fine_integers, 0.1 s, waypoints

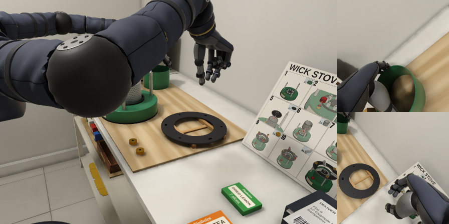R 539 -330 261, 0 0 -100, 96 28 0, 22, tips 15 28 125, 23 66 126, 6 66 126, -10 40 66, -22 39 60. L 741 278 91, 0 1 -100, -99 15 0, 96, tips 17 25 117, 22 -116 118, 3 -117 119, -12 -114 118, -28 -109 99. Base. Camera 103 -832 479, 49 76 -43, 85 -53 2
53923,-32966,26106,18902,25085,23,2239,1500,2831,12477,2347,6555,12568,582,6584,12579,-966,4001,6570,-2159,3898,5969,74093,27763,9067,-20493,23804,104,9600,1686,2492,11652,2157,-11592,11789,347,-11730,11873,-1212,-11404,11837,-2831,-10931,9889,0,0,0

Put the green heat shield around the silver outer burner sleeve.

53978,-32964,26079,18905,25089,17,2264,1419,2757,12476,2444,6564,12569,580,6612,12576,-970,4001,6573,-2142,3899,5981,74213,27723,8926,-20275,23911,-5,9600,1408,460,12269,2051,-9624,12382,454,-10472,12186,-1210,-10577,12092,-2828,-10836,9944,46,7,-3
